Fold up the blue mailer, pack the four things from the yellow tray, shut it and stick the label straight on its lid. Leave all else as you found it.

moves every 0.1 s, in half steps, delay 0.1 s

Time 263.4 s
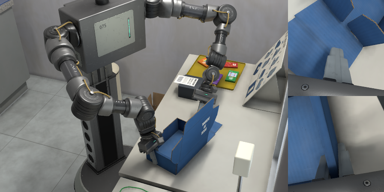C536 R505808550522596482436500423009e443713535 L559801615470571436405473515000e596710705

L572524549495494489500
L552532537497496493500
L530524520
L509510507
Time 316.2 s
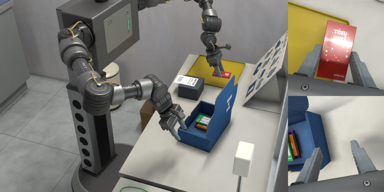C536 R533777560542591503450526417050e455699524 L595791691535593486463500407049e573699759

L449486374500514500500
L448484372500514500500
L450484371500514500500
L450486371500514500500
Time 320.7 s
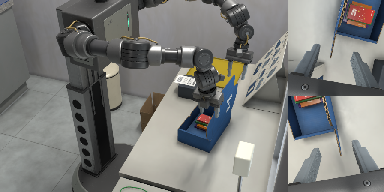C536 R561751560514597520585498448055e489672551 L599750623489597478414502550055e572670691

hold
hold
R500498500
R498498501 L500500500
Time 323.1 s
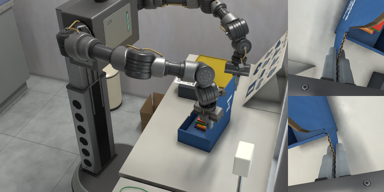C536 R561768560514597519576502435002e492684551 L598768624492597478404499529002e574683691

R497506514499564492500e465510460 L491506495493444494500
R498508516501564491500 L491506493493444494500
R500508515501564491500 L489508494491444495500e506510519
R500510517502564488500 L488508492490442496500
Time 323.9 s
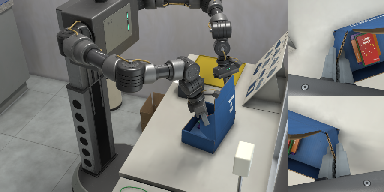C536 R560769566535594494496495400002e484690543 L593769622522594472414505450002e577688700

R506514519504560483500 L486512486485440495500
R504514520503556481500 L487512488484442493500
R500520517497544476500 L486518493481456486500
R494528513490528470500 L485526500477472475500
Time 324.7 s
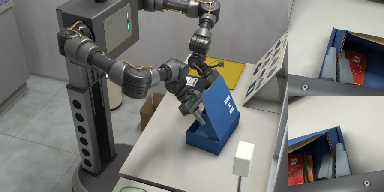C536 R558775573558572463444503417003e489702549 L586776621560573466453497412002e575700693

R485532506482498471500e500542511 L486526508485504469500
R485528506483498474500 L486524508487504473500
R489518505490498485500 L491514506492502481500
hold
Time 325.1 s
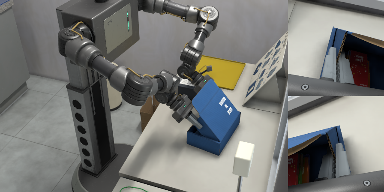C536 R555781575573552455446503416002e489711551 L583782622573553457451497413002e573708691

hold
hold
hold
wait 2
L501498497
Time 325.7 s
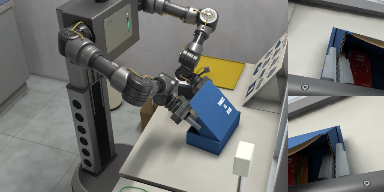C536 R555782575574550455447502415002e489712551 L583782623574550456450498413002e573710691

hold
hold
hold
R501504502500500500524 L500500500
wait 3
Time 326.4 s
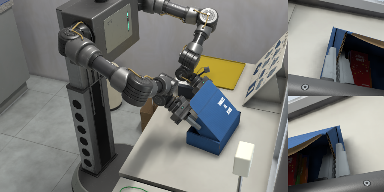C536 R555782575574549454446503416002e489712552 L583782622575550456450498413002e573710691

R500498500
hold
R494496502503500503500
R479486511520498507500
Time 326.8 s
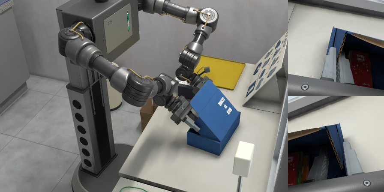C536 R555782575574550455446503416026e489712552 L583782622574551456450498413002e573710691

R461474520538496513500
R449470512545492516500
R447474498548492517503
R451480470549492515500
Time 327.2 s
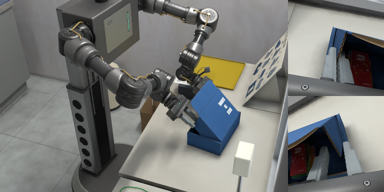C536 R548778578571564469448517416026e481707542 L583782622574551456450498413002e573710691

R460480449550494512514
R479462448544508519500
R499442460535526533515
R515426474528542547500
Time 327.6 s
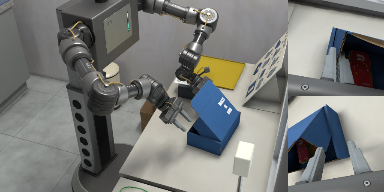C536 R540773569563577493445538425041e459699526 L583782622574550456450498413002e573710691

R526418485523554556509
R530430501524560553500e598400577
R536446515526566543500e592406588
R545470531527570530500e580434586
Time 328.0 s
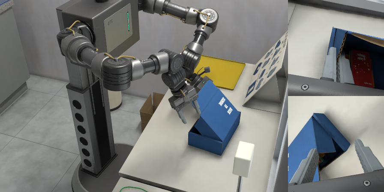C536 R544759566530595494413525457064e475679536 L583782623575551456450498413002e572710691

R556486548528576521500e574476580
R561500560528578517500e565510571
R560504562528576515500e557520565
R554508558524570512500e545518557
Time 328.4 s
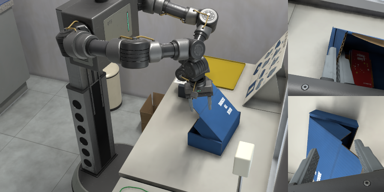C536 R555755575512599504401512513064e491672553 L583782622575550456450498413002e572710691

R543510552521560509500e537522548
R517516536513536506500
R493522520505514502500 L498498501497500499524
R488516507
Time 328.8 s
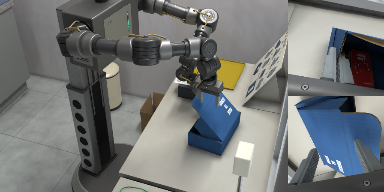C536 R564757585509599514415500552064e499676562 L583782623575551456450498413002e572710691

hold
hold
L496498502500500504500
L482486514497504520500
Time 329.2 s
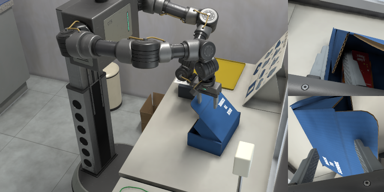C536 R562759586509599515415500553063e498678561 L583782623575550456450498413026e573710691

L467476531496508538500
L468470543493510546500
L477474550492510549503
L502480558487512548500
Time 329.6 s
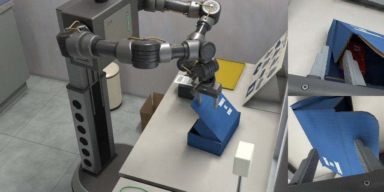C536 R562759586509599515415500553063e498678561 L578778628560564452449485415026e577701703

L524488559484516545500e505484682
L530498546482532531496
L520506529481548512488
L507516508479562491500
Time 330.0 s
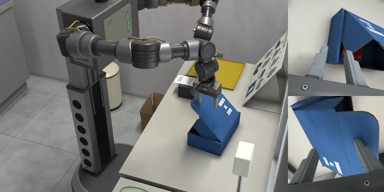C536 R562759586509599515415500553063e498678561 L581776639532573440446462425029e579697735

L502520495479572480493
L498526490477576475500
L498526490477578475496e499524492
L496528491477576475500e505516470
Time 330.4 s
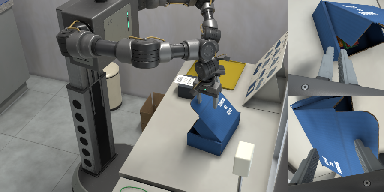C536 R562759586509599515415500553064e498678561 L582780639505561421415461465010e576705748

L495524487477574475495
L487524477475566476500
L479522465471558477500
L470520454468548479500
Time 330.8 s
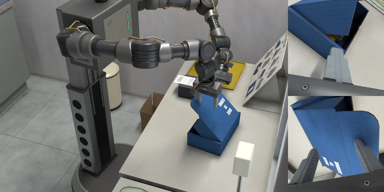C536 R562759586509599515415500553064e498678561 L580786636471549418405477520000e577709738

L466520449466540481500
L473522459473528487500
L486522476484516492500
L494516490492508497500
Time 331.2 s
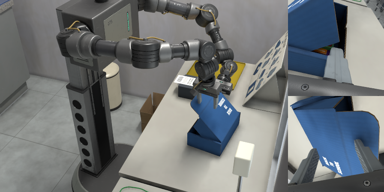C536 R562759586509599515415500553063e498678561 L575790626453536420413497550000e576720724

R500502500
hold
hold
R493516503500498500500
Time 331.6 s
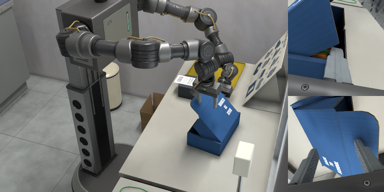C536 R562759586509599515415500553064e498678561 L574791625450533420416501553000e575723722

R483528507
R481536506500498500500
R483534507
R484540504500498500500
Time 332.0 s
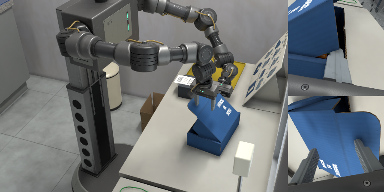C536 R559763588509598515415500552064e497680559 L574791625450533420415501553000e575723722

R488544503
R497546497
R504548494
R514542488
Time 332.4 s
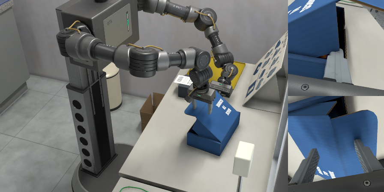C536 R557770589509598516414499552063e496685557 L574791625450533420415501553000e575723722

R520536485497500499484
R516526487
R509516494
hold
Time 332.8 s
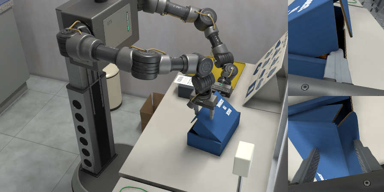C536 R560775587509598515414499552056e498689560 L574791625450533420415501553000e575723722

L504506505
L512496519504494500500
R500508500501498502495 L523482536504488500500
L536472557503480503500
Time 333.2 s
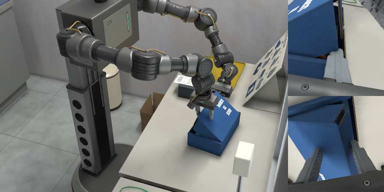C536 R560776587510598515414501552050e498689559 L574791626450533420415500553000e575722723

R496512502498500501500 L539464564504476509510
R491528504490500485500 L534462564508468525508
R486546508480500467500e469524456 L531462556510460541510
R484556509476500458500e467534457 L529462555512454551500
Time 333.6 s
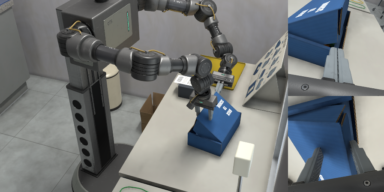C536 R560778587513598511414506551048e496690557 L581784638462533413408492537007e575717739

R488550507480500461500e475538469 L526462552511456549500
R491532504488500475500 L518474534508472531500
hold
R500506500
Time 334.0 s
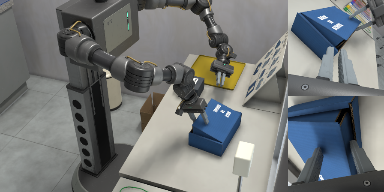C536 R557787589539592497420536548048e491697551 L586777648478531407409460508010e572714756

L499502498500500500500
hold
hold
hold
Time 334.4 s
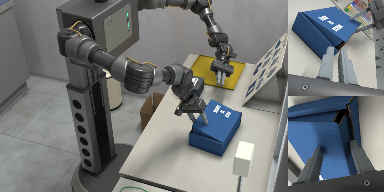C536 R557787589539592497420536548048e491697551 L586776648479531407409460507010e572714756

hold
hold
L501502497
L501504497
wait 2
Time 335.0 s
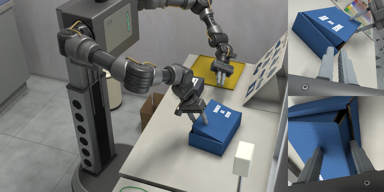C536 R557787589539592497420536548048e491697551 L586777648479531407409460508010e572714756

L500500500
hold
R498500501504500509516 L489494509498494505504
R493498503514498524500 L465482525491484515500
R487496505521498537530 L449472538486476523500
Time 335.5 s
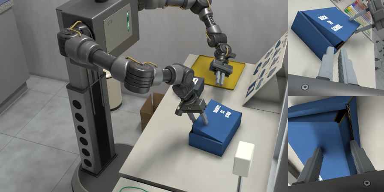C536 R556787589535594499418532548049e491697551 L585776649481530406410457505010e571714757

R484498509524500542500 L442468543485472526500
R485502510523500540516 L444468542485472526500
R486514508521500537500 L444470542485474526500e463502558
R490524506518500529500 L443476540485474526500
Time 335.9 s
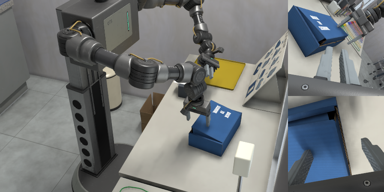C536 R553787590508599515414499551086e495696556 L573770658496517402419441493014e563716772

R493528503509500518500 L440482539485474526500
R494526502503500507500 L439488542485472528503
R496526502 L437492543485472528500
R494526502 L436498543483472528500
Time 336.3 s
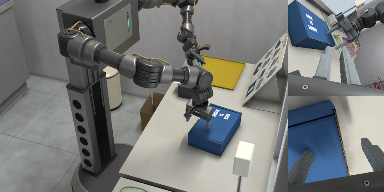C536 R553791591498598521415487550085e499699562 L561766667513508401434426485017e555718782

L440502544483472526500
R499506498498494496483 L445502540485472526500
R508474493490486485500e484468476 L445502540485472528500
R516452485483468474476e487448473 L439502542483470528503
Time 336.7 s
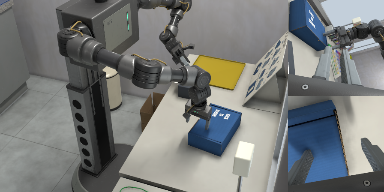C536 R553791591502598518413493549079e498699561 L548766677532502405453413483017e547726786

R520454479479442476500e499444492 L436498543483470526500
R518472475477422479493 L436504545485472526504e428568510
R522480474477414481500 L446514541486474525500e414562516
R525482471477414481493 L450528536486474523500e406560514
